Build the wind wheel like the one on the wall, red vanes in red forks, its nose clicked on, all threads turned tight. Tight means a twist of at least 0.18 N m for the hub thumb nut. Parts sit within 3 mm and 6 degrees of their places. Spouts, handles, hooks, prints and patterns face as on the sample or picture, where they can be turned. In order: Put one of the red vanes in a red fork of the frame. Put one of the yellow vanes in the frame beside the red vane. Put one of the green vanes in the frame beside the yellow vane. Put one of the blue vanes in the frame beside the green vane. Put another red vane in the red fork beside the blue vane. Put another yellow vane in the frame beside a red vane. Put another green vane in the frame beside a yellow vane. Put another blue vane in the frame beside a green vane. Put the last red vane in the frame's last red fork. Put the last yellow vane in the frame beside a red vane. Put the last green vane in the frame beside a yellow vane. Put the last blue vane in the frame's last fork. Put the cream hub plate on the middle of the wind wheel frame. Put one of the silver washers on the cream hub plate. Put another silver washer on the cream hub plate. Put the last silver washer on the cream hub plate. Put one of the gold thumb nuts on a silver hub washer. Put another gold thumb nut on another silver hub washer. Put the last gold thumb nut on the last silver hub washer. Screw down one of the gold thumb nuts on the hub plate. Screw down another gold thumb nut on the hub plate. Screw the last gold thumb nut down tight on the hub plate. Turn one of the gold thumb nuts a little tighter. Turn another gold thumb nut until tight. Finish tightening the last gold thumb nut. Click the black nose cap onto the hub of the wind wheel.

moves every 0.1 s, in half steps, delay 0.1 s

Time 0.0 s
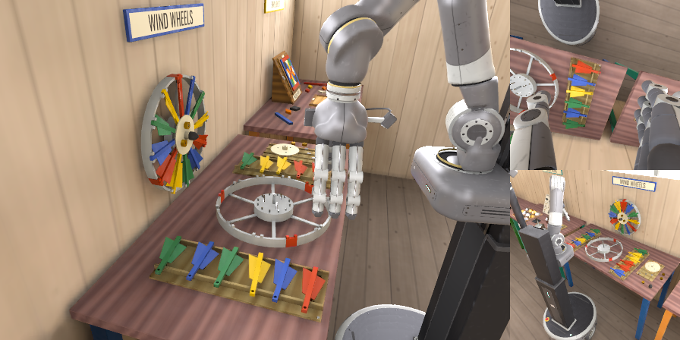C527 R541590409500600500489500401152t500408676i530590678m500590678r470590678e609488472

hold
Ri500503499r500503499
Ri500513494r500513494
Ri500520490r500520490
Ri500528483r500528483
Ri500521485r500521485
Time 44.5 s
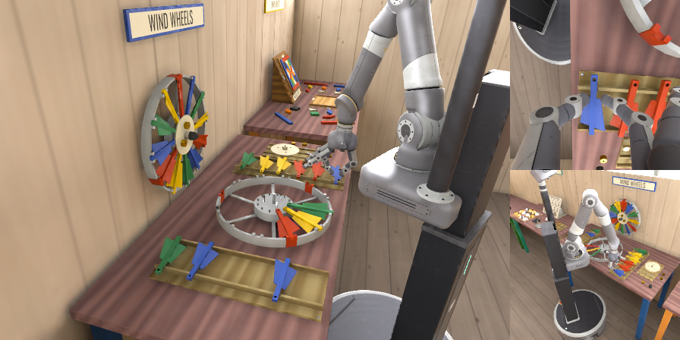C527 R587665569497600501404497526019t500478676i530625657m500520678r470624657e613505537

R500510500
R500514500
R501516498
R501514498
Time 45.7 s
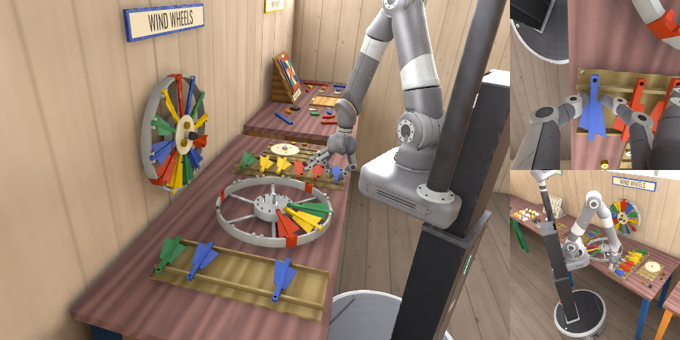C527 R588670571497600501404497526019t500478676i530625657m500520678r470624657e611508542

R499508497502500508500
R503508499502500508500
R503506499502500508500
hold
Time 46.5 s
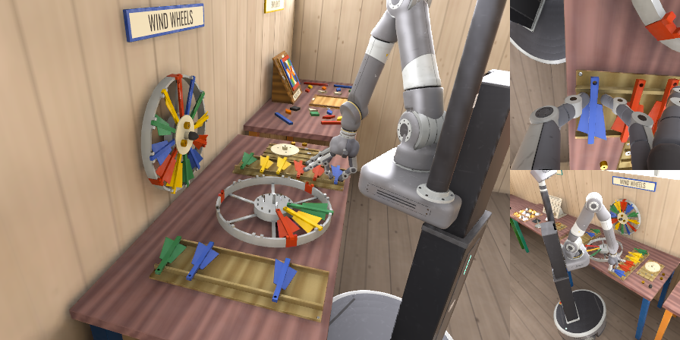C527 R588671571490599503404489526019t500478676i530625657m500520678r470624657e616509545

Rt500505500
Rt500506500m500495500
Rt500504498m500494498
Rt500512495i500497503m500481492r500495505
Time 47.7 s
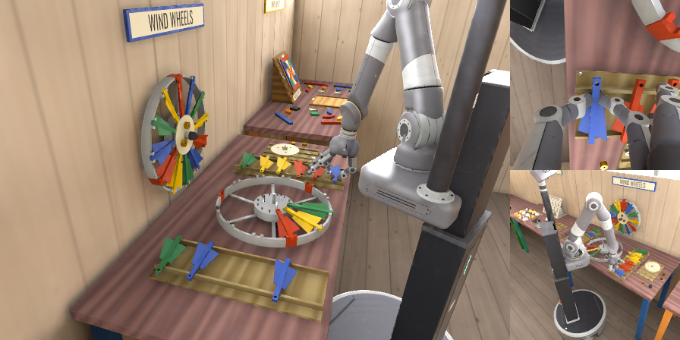C527 R588671571490599503404489526007t500485675i530609669m500515677r470609669e616509545

R495474501i500495503r500496502
R486458497500506500500i500499501r500500499
R475444491500514500500i500501499r500498501
R460436477499522497500i500500499r500496502
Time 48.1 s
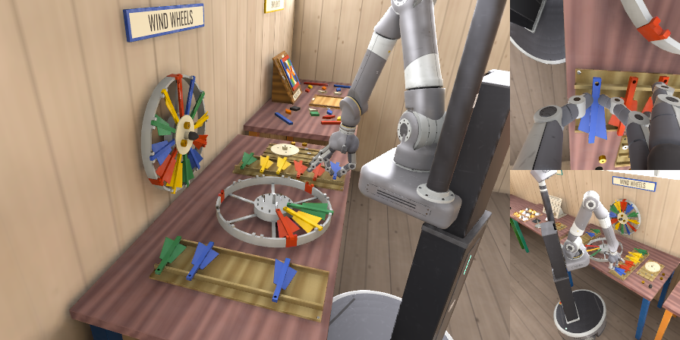C527 R586666571490599503405489528007t500485675i530605672m500515677r470603673e618506539

R446436465499528497500i500500499r500494503
R437450450498534499500i500496502r500496502
R435466437498538499500i500493503r500497501
R436482431501540498500i500493504r500497501
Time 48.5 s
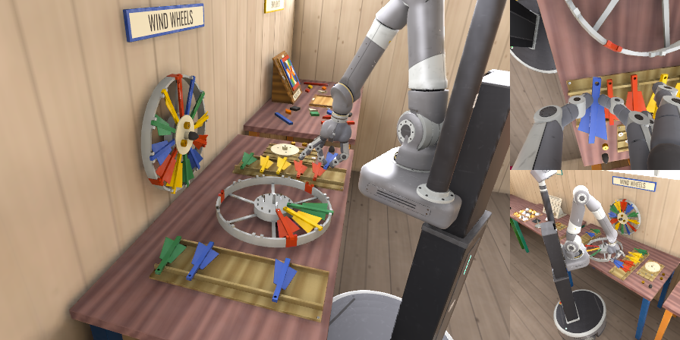C527 R575652563492600505413491548007t500485675i530604672m500515677r470599675e615500521

R438494432501540498500
R440500431500540500500i500495502r500497501
R441502429499540502500i500497501
R443502423500540500500
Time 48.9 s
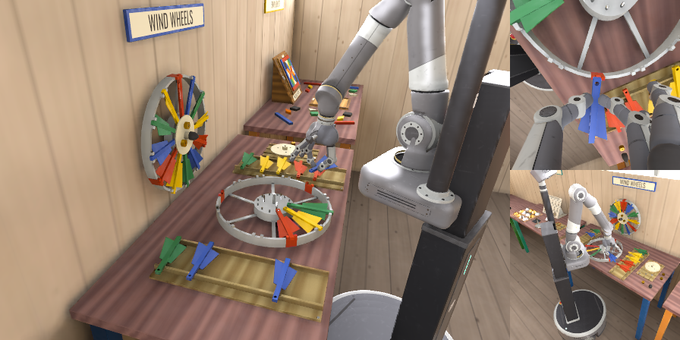C527 R561650548496600508431491572007t500485675i530597676m500515677r470595676e611499513

R445500420500542500500
R448504422502544501500
R455516426502542501500
R462528437501534503500
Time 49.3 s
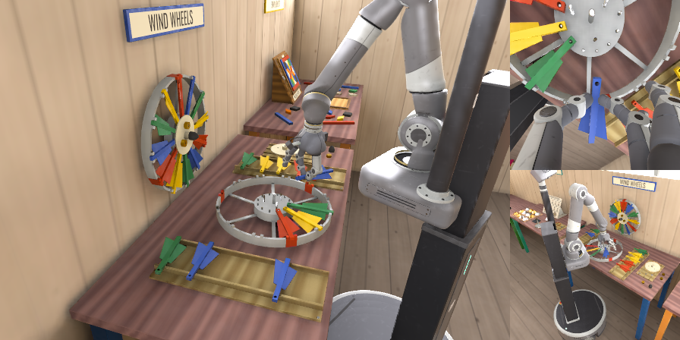C527 R548651529499599511461490592007t500485675i530595676m500515677r470594676e601501509

R473538459501524503500
R487540479499514502500e452520512
R495532493
R498520499
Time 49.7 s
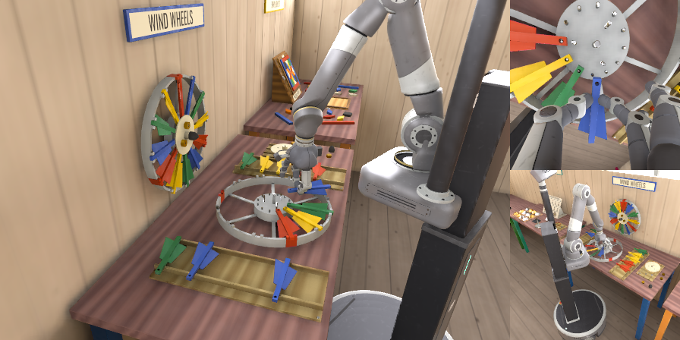C527 R543658521500599511476489596007t500485675i530595676m500515677r470594676e592504510

R501510498500500500500
hold
hold
hold
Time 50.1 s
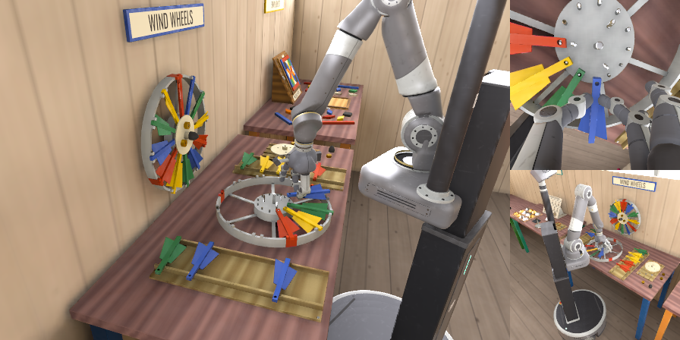C527 R542661520500599511476489597007t500485675i530595676m500515677r470594676e589505511

hold
R500502500
R501508498499500502500
R501512498
R501514498
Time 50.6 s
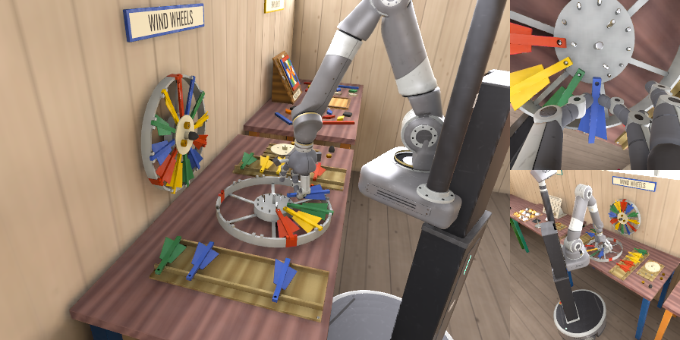C527 R542662520500599511476490597007t500485675i530595676m500515677r470594676e588505511

R499514497
R500514500
R500512500
R500508500
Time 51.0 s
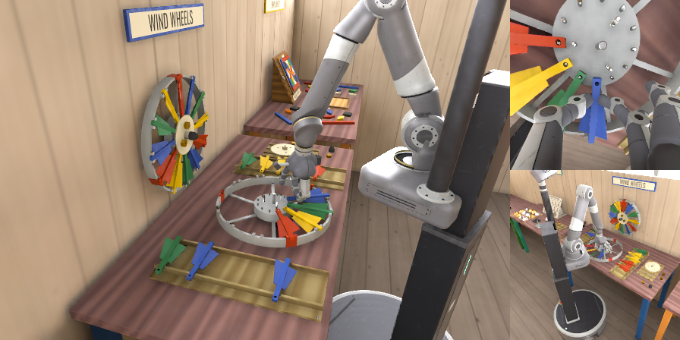C527 R542665520499599511476490597007t500485675i530595676m500515677r470594676e585507511

hold
R500500500
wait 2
Rt500510496m500482492
Rt500501500m500499500
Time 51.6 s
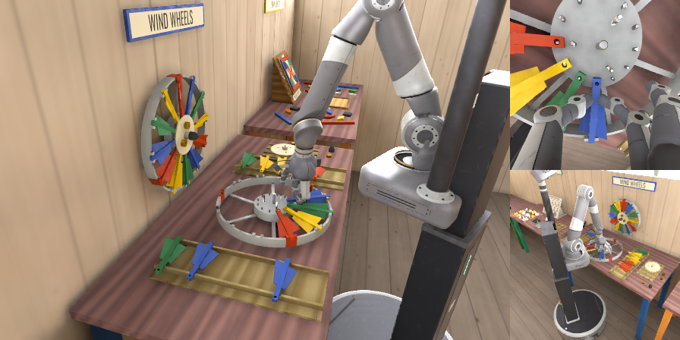C527 R542666520499599511476490597007t500484675i530595676m500515677r470594676e584507511

Rt500499500m500501500
Rt500498500m500502500
Rt500497499m500503499
hold
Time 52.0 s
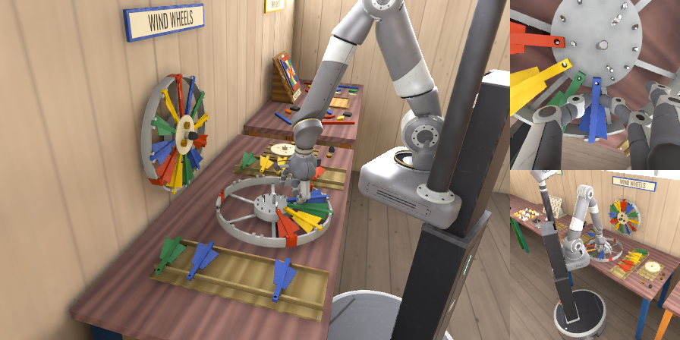C527 R542666520499599511476490597013t500482676i530595676m500518678r470594676e584507511

Rt500498500
Ri500502499r500502499
R497498501
Rt500499500
Rt500499500i500510495r500510495
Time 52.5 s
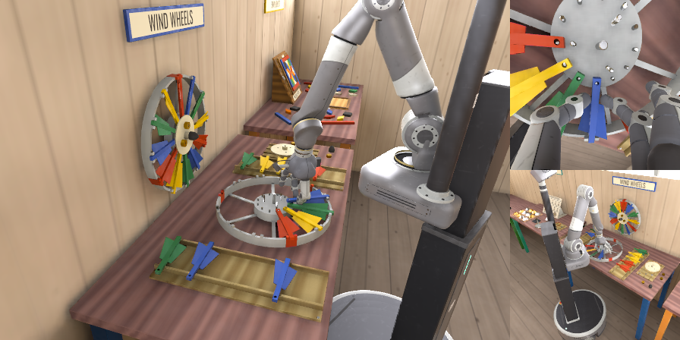C527 R542666520499599511476490597016t500480675i530596676m500520677r470595676e584507511

Rt500498501i500517490m500500501r500519489
Ri500516490r500520488
Ri500516489m500500501r500518488
Rt500499500i500512492
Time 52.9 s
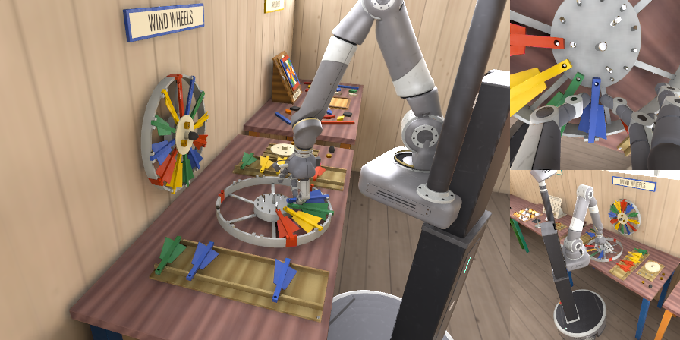C527 R542666520499599511476490597018t500479676i530610668m500520678r470612667e584507511

R500492500500498500500t500499500i500508494r500506495
R502478501i500503497
R507462508500496500500i500502498r500502498
R510448522500488500500r500504496
